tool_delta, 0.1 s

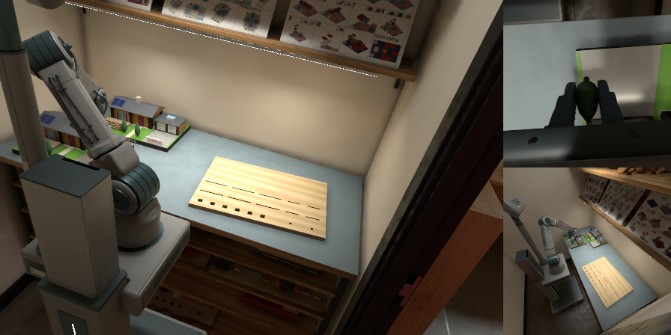R -479 757 1106, -1 100 -7, -96 1 26, 24. Base. Camera 854, 8 55 83, 99 -15 0

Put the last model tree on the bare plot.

R504554504499501501476 B500500500
